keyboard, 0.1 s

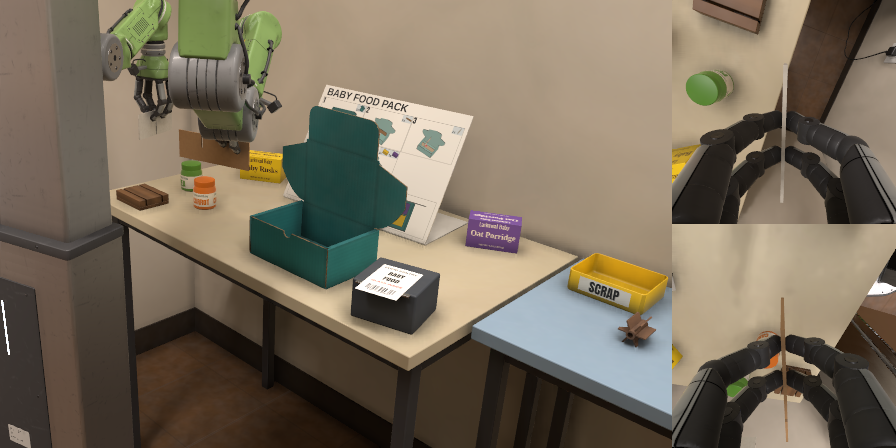R -203 447 1550, -22 97 11, -44 0 -90, 0, tips 18 -7 146, 18 7 146, -18 7 146, -18 -7 146. L -435 457 1823, 0 100 -1, -90 0 44, 0, tips 18 7 146, 18 -7 147, -18 -7 146, -18 7 146. Base. Camera 1427, 2 37 93, 100 -5 0

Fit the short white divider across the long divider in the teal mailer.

R> s1 L> s1 B -16 1 -2.3
